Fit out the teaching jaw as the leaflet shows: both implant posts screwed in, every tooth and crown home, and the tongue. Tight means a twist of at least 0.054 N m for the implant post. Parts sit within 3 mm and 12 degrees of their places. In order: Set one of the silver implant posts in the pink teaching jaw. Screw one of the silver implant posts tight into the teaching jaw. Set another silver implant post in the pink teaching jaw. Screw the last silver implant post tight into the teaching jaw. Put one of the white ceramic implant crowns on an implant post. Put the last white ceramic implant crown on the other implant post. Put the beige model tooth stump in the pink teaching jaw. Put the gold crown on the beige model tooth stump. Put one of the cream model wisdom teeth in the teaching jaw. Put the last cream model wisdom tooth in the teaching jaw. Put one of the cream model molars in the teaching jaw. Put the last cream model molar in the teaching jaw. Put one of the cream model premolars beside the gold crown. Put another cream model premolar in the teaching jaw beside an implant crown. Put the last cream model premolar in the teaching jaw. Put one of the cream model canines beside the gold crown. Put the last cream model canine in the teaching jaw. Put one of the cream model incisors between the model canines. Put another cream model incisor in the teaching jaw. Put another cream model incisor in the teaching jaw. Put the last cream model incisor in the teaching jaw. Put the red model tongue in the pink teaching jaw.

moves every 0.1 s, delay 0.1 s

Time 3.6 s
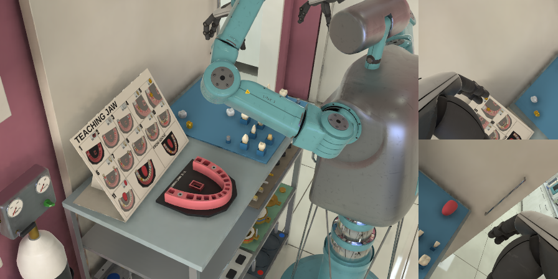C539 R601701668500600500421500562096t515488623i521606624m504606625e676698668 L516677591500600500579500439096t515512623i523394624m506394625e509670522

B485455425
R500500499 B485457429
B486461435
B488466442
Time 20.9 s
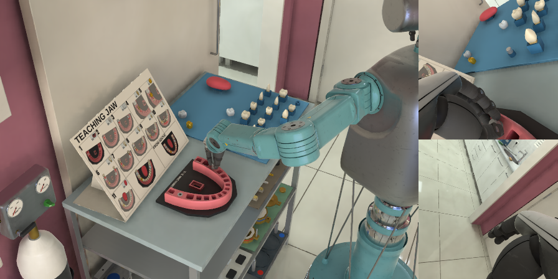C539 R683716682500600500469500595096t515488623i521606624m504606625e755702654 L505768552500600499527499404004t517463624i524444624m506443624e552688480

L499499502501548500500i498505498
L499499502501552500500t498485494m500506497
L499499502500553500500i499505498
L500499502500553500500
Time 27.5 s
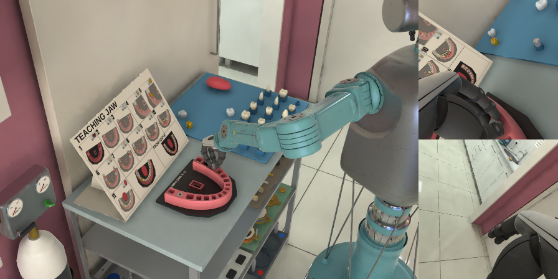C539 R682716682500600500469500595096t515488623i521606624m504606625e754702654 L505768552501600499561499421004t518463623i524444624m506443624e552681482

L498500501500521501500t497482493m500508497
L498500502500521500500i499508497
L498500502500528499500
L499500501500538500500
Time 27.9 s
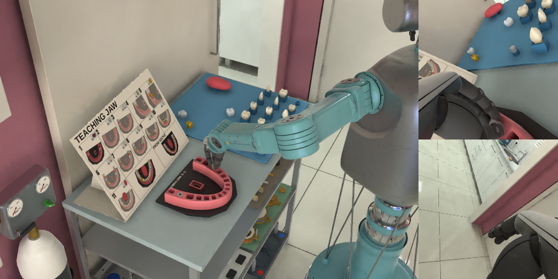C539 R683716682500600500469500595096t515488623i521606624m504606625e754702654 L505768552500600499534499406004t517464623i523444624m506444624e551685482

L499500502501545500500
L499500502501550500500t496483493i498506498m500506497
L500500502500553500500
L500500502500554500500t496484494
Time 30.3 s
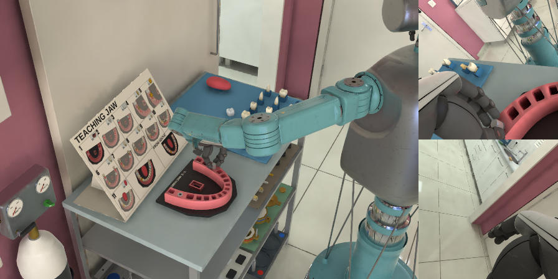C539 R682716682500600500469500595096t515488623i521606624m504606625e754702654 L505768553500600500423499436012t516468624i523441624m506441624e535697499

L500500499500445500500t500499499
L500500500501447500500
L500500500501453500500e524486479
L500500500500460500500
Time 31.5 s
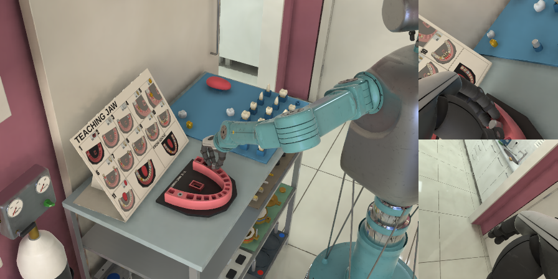C539 R682716682500600500469500595096t515488623i521606624m504606625e754702654 L505768553501600500566499425011t516467623i523441625m506440624e552681482

L499500500500457501500
L499499500500450501500t500501501m500499501
L499500500499447500500i500498501m500499501
L499500500499446500500
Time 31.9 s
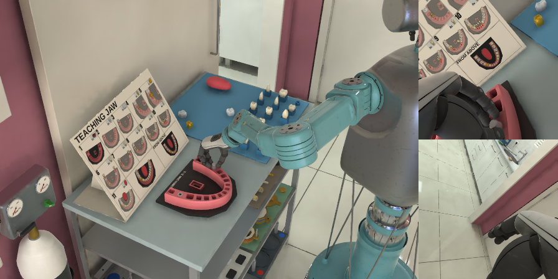C539 R683716682500600500469500595096t515488623i521606624m504606625e754702654 L505768553501600501597500475013t516468624i523440625m506440624e550691482

L500500500499447500500
L500500500499454500500
L501500500499464500500
L501501499499480499500
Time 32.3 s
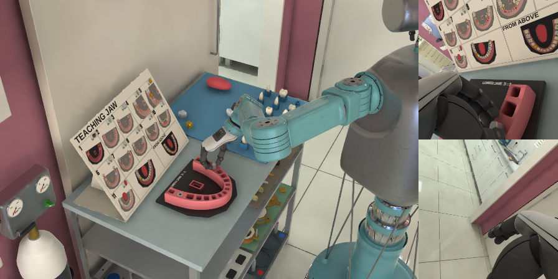C539 R682716682500600500469500595096t515488623i521606624m504606625e754702654 L504767553500600501589500546015t516468624i523438625m506439625e537696495

L501501499499493499500
Lm500499500
hold
Lt499496500i500504500m501503500
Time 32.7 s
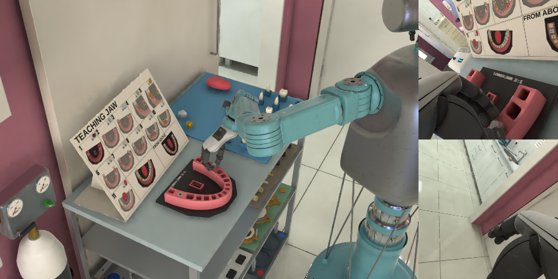C539 R682716682500600500469500595096t515488623i521606624m504606625e754702654 L505768552500600500579500562015t516468624i523438625m506439625e534696499

L500500500500502500500t499495500i500505500m501504500
L500500500500504500500t500498500m500504500
L499500500500507500500t500496498i500501499m500500499
L499501500500513500500t501490496i499503498m499502498
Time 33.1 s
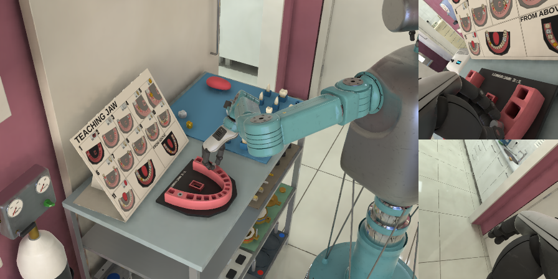C539 R682716682500600500469500595096t515488623i521606624m504606625e754702654 L505768553500600500581500558009t515467625i523443626m506442625e535696499

L500501500500524500500t501485495i499505498m500504498e513499482
L499500500500536500500t502478492i499508497m499507497
L499500499501546500500t503471487i498512495m499511495
L499500499501551500500
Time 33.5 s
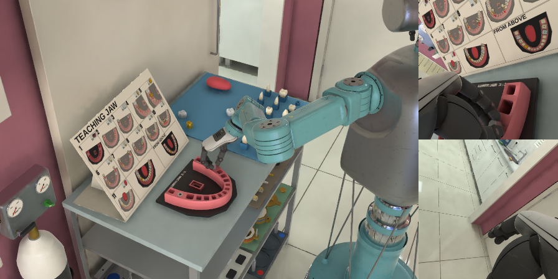C539 R683716682500600500469500595096t515488623i521606624m504606625e754702654 L505768553501600500598499522005t516464624i523445624m506443624e540695492

L499500499500553500500t502473488m500511495e532487472
L498500499500552500500t501475489m500510495
L498500500501544500500t501476490i498510496
L499500500501536501500t500478491i498509497m500508496
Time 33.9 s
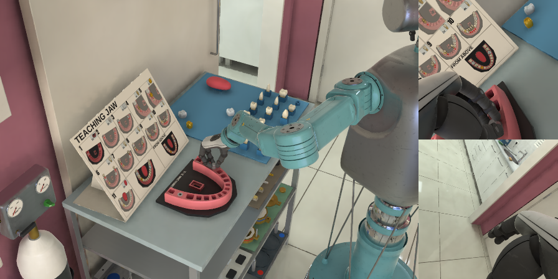C539 R683716682500600500469500595096t515488623i521606624m504606625e754702654 L505768553501600499587498450004t517463623i523445624m505444624e551689480

L499500500501532500500t500481492i499508497m501507497
L498500500501528500500t499482493i499507497
L498500501501523501500t499484494m501507497e492484511
L498500501501519501500t498485494i498506497m500506497
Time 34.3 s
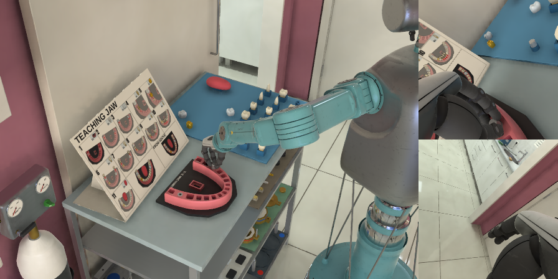C539 R682716682500600500469500595096t515488623i521606624m504606625e754702654 L505768552501600499558499418004t517463624i524444624m506443624e550678484

L498500501501518500500t498485495i498506498
L498500502500518500500
L498500502500520500500t498483494
L498500501500530500500
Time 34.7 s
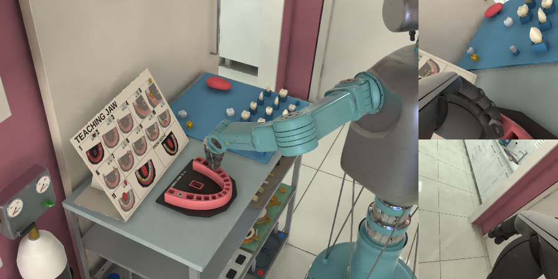C539 R683716682500600500469500595096t515488623i521606624m504606625e754702654 L505768552500600499534499406005t516464624i523444624m506443624e550682483

L499500502501541500500t498485494
L499500502501549500500
L499500502501552500500
L499500502501553500500
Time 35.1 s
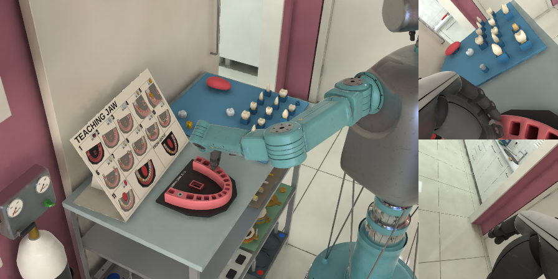C539 R682716682500600500469500595096t515488623i521606624m504606625e754702654 L505768552500600500475500403005t516463624i523444625m506443624e546693485

L500500502500554500500
L500499503500554500500t499483494
L500500503500554500500
L501500502500554500500m500507497
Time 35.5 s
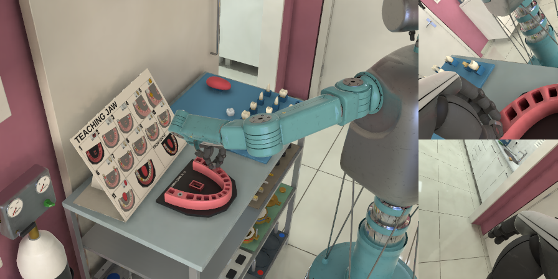C539 R682716682500600500469500595096t515488623i521606624m504606625e754702654 L505768552500600500415500448005t516463624i523444625m506443624e534697500

L501500502500554500500
L501500502500548500500t498484494
L501499502500540500500m500506498
L501499502499527500500
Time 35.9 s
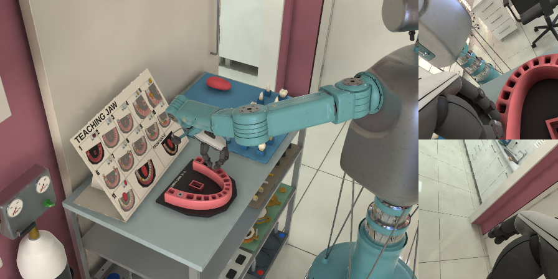C539 R682716682500600500469500595096t515488623i521606624m504606625e754702654 L505768552500600501401500517005t516464624i523445624m506443624e528699513

Lt498485494
Li499505498
L502500501t498486495m499506497
Lt499487495i499504498m499505497
L502499501500499500500t499494498i500502499m500502499
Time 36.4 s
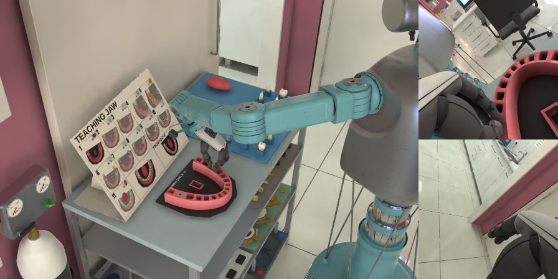C539 R682716682500600500469500595096t515488623i521606624m504606625e754702654 L505768552500600500406500533005t515464624i523445624m506443624e527699516

L502499501500496500500t501500500i500499500m501500500
L502499501500485500500t500501500i500499500m501498500
L501500501500470500500t500501499i500498500m500498500
L500500501500458500500t499501499i500497500m500497500
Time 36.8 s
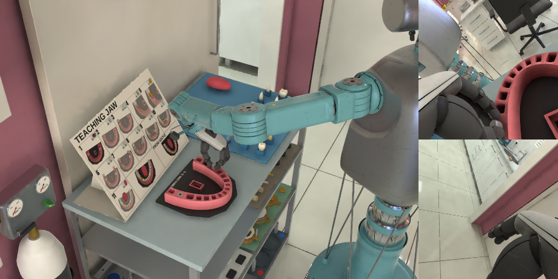C539 R682716682500600500469500595096t515488623i521606624m504606625e754702654 L505768553500600500402500518009t516467624i524443624m507442624e527699514

L500500500500450500500
L500499500501447500500
Re500500500 L500499500501446500500e522494462
L500499500501446500500
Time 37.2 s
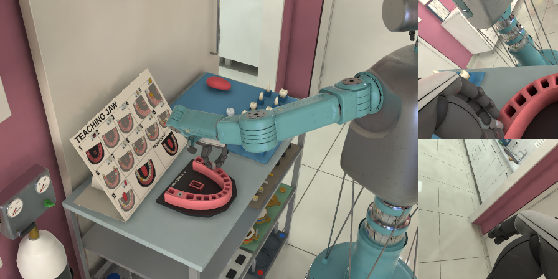C539 R682716682500600500469500595096t515488623i521606624m504606625e754702654 L505768553500600499414499449013t515468623i524441624m507439624e532697504

L500500500501445499500
L500500500500445499500
L500500500500446500500
L500500500500451501500e526484477
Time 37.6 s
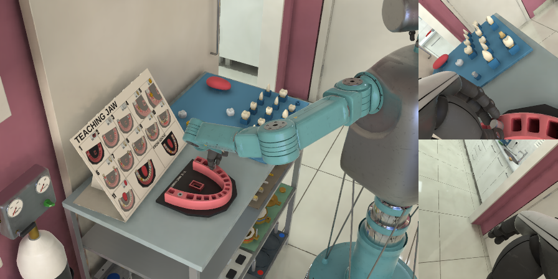C539 R682716682500600500469500595096t515488623i521606624m504606625e754702654 L505768553501600499476499403013t515468623i524440624m507439624e542693489

L501500500501458501500
L500500500501463501500t500500501i500499501m500499501
L500499500501470500500
L500499501501478500500i500499500
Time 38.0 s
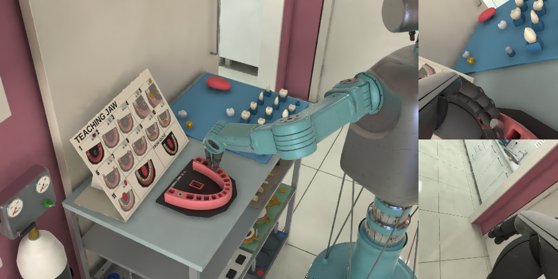C539 R682716682500600500469500595096t515488623i521606624m504606625e754702654 L504768552500600499535499407013t515468624i524440625m507439625e550684482

L500500500500483500500t500501500i500499500e495476511
L501500501500485499500
L501500501500485499500e503502496
L501500500500484500500i500499500
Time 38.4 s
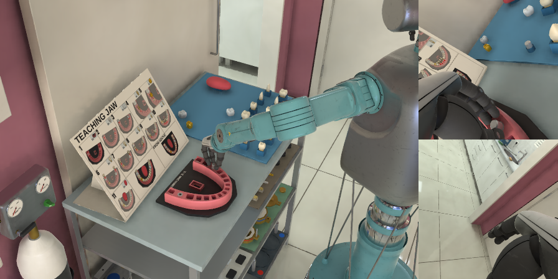C539 R682716682500600500469500595096t515488623i521606624m504606625e754702654 L505768553501600500557499418015t515469624i524439625m507438625e549674486

L499500500500484501500
L499500499500475500500
L500501500500463500500
L499500501500454501500
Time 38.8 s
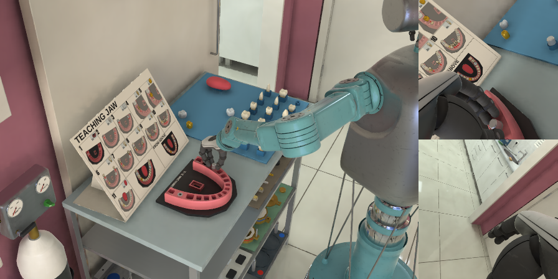C539 R682716682500600500469500595096t515488623i521606624m504606625e754702654 L505768552501600500580499440016t515469624i524438625m507438625e552682482

L499499500500449501500
L499499500500446500500
L500500500499445500500
L500501500499449500500
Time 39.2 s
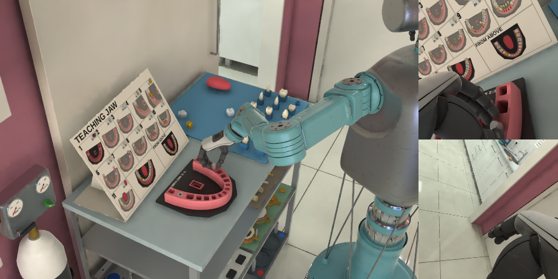C539 R682716682500600500469500595096t515488623i521606624m504606625e754702654 L504768553500600501600500510016t515469624i524438625m507438625e545692486

L501501499499457499500
L501500500499469499500
L501500500499484499500
hold
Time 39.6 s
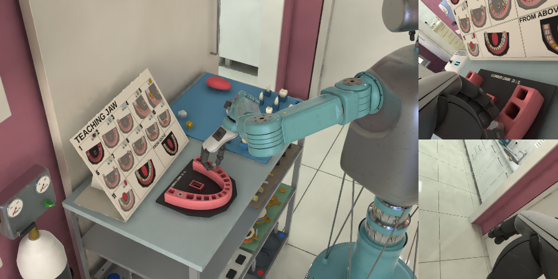C539 R682716682500600500469500595096t515488623i521606624m504606625e754702654 L505768553500600501580500560016t515469624i524438625m507438625e535696498

hold
hold
hold
L500501500500502500500t501495500i500504500m500505500
L500501500500504500500
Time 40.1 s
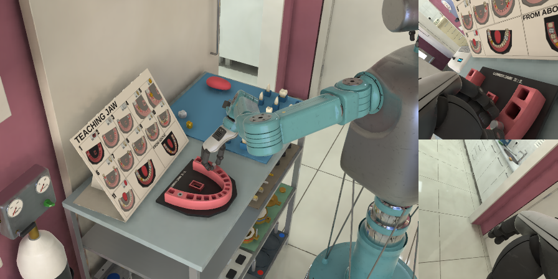C539 R682716682500600500469500595096t515488623i521606624m504606625e754702654 L505768553500600500579499562016t515469624i524438625m507438625e534696500

L500500500500507500500i500504500
L499500500500511500500t500497499i500500499m499501499
L499500500500523500500t501489496i499503498m499504497
L499500500500535500500t502480492i498507497m499508496
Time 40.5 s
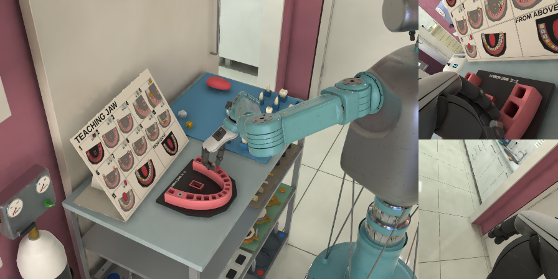C539 R682716682500600500469500595096t515488623i521606624m504606625e754702654 L505768553501600500585499553009t515466625i524442625m507442625e535696498

L499500500500545500500t502476490i498509497m499509495e527489469
L499499500501550501500t502473487i498511496m499511494
L499499500501553501500t502473487
L499500500501552500500t501473488m500512495
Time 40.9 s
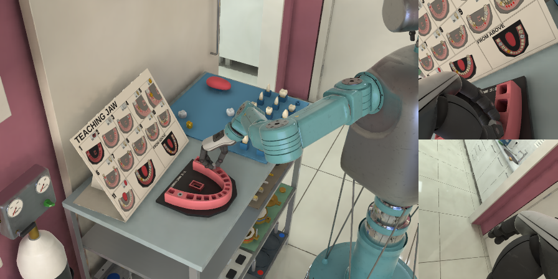C539 R683716682500600500469500595096t515488623i521606624m504606625e754702654 L505768553501600500600499496004t517463623i523444624m505444624e545691486

L498499500501544500500
L498499500501536500500t500475489m501511495e504480501
L499500500501531500500t499477490i499509496m501509495
L499500501501527500500t498481492i499508497m500508496
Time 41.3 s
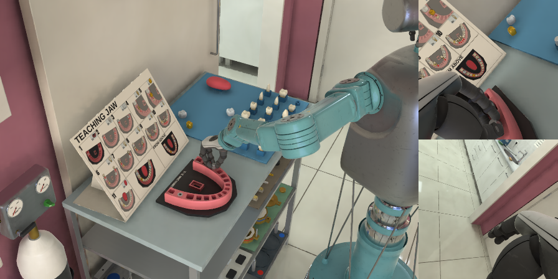C539 R682716682500600500469500595096t515488623i521606624m504606625e754702654 L505768552501600499577499436004t517463623i523444624m505444624e551682482

L499499502500520500500t497482493i499507497m499507496
L498499502500514501500t497484494i498506498m499507497e493488511
L498499501500512501500
L498499501501512500500i499506498
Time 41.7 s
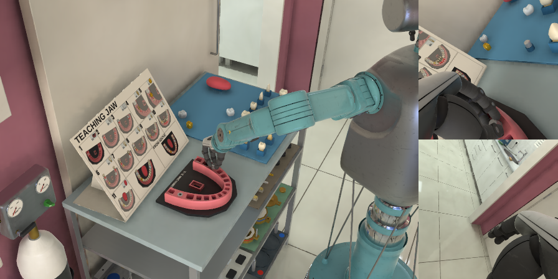C539 R683716682500600500469500595096t515488623i521606624m504606625e754702654 L505768552500600499554499416004t517464624i523444624m505444624e548672488

L498499501501513500500
L498499501501513500500
L498499501500513500500
L499499501500515500500t496483494m501505498
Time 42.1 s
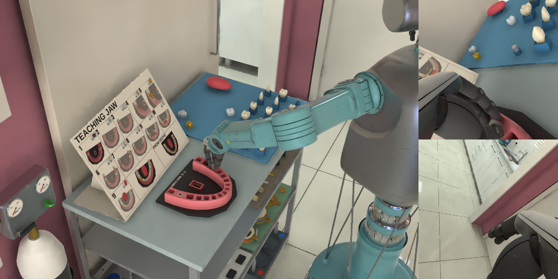C539 R683716682500600500469500595096t515488623i521606624m504606625e754702654 L505768552500600500538500408004t517464624i524444624m505444624e550680484

L499500501500527500500
L499500502500541500500
L499500502500549500500t497485494i499505498
L499500502501552500500t497486494m499506497
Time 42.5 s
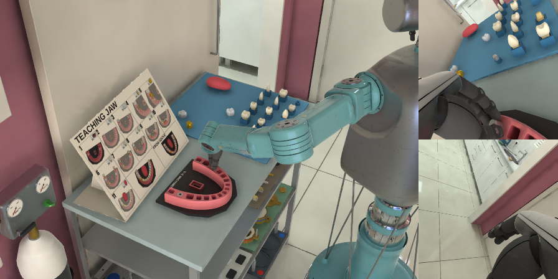C539 R683716682500600500469500595096t515488623i521606624m504606625e754702654 L505768552500600500501500400005t515464624i524444624m507443625e548690484

L500499502500554500500t497487495i499504498m499505497
L500499502500554500500
L500499502500554500500t498484494i498505498m500506497
L500499502500554500500t498481493i498507498m500508497
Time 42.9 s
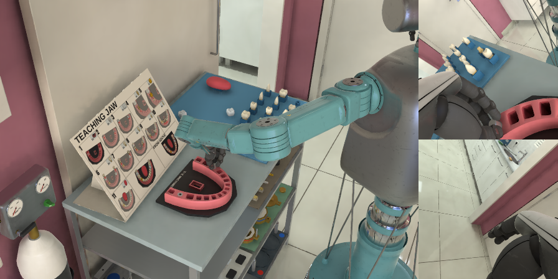C539 R682716682500600500469500595096t515488623i521606624m504606625e754702654 L505768552500600500432500427005t515464624i524444624m506443624e537695496

L501499502499554500500t498480492i498508497m500508496
L501499502499553500500t498480492i498509497m500509496
L501499501499548500500m500508497
L501499501499540500500t495482493i499508497m500507497
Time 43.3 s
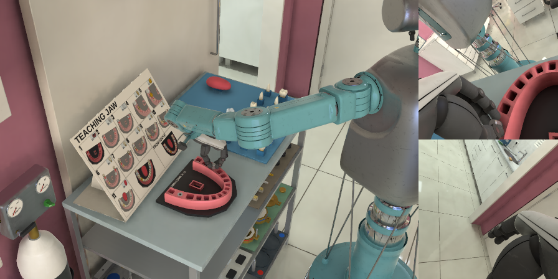C539 R682716682500600500469500595096t515488623i521606624m504606625e754702654 L505768553500600501400500495004t517464624i523444624m506444624e529698510

L501499500498525500500t493483493m500505497
L501499500498511500500t491484494m500503498
Lt490486495i498508497m500502499
Lt490487495i498507497m500501499
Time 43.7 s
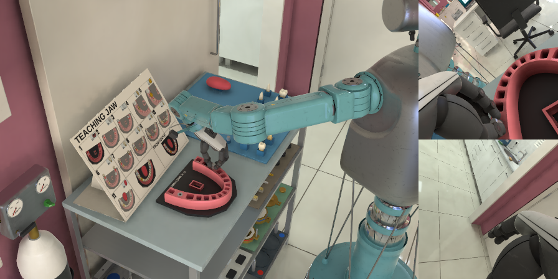C539 R682716682500600500469500595096t515488623i521606624m504606625e754702654 L505768553500600501406500533003t520463624i524443625m506446624e527700516

Lt494490496i498506497
L501499499499499500500t496495499i500503499m500501500
L501499499499496500500t500501500i501500500m501500500
L501499499499483500500i501499500m500499500
L501499499500469500500t500501500i500498500m500498500
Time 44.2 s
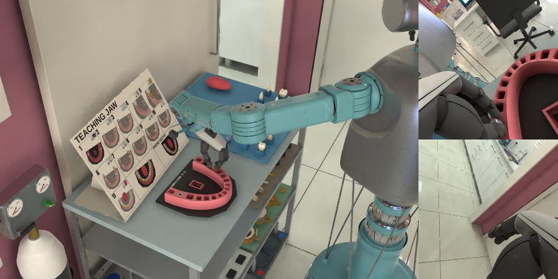C539 R682716682500600500469500595096t515488623i521606624m504606625e754702654 L505768553500600500405500531005t520465624i524442625m506446624e527700516

L500499499500458500500t499501499i500497500m500497500
L500500499499453500500t500502499i500497500m500496500
L500500500500450500500i500499500
Re500501500 L500499500500449500500t500501500e520494465
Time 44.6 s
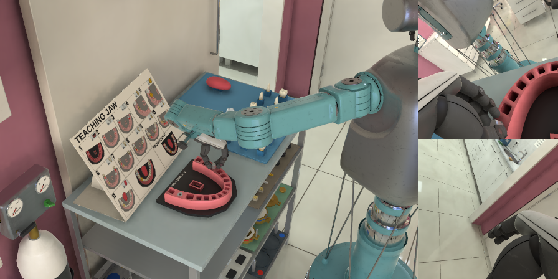C539 R682716682500600500469500595096t515488623i521606624m504606625e755702654 L505768553500600500403500476011t520467624i524440625m506443624e530698508

L500499499500449500500
L500500500501450499500t498500500i500499500m500497500
L500500499500450499500t497501501i500498501m500497501
L500500500500450500500t496501501m500497501
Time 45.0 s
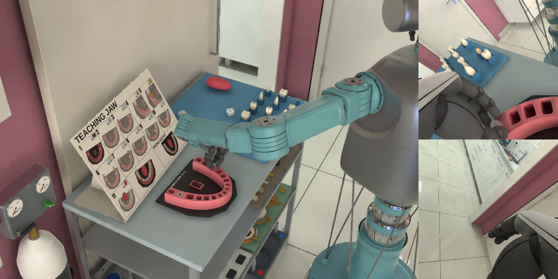C539 R682716682500600500469500595096t515488623i521606624m504606625e754702654 L505768553500600500444500417013t520468624i524439625m506440624e539695493

L501499500501455500500
L501499500501462500500t498500500
L500499501501476500500
L500499501501490500500
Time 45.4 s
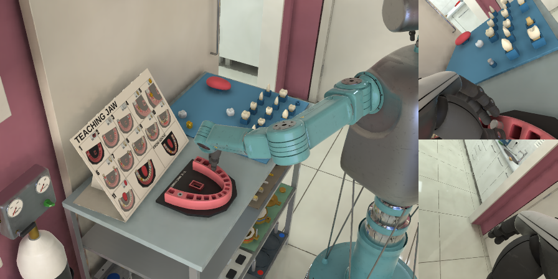C539 R683716682500600500469500595096t515488623i521606624m504606625e754702654 L505768553501600500505500400017t516469625i524437626m506437625e548689484

L500500500
hold
hold
hold
